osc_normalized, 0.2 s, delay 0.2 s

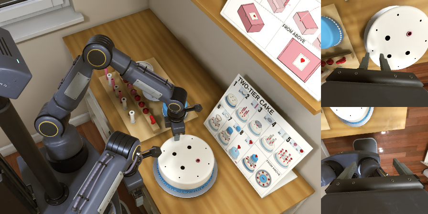R 200 -201 332, 0 0 -100, 0 -100 0, 110. L 479 2 143, 1 -1 -100, -31 -95 1, 30. Base. Camera 95 -614 1238, 28 55 -78, 88 -47 -1

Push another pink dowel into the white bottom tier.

[0.001, 0.002, 0.000, 0.000, 0.000, 0.000, -1.00, -0.081, 0.291, 0.012, 0.004, 0.011, 0.140, 0.46, 0.000, 0.000, 0.000]
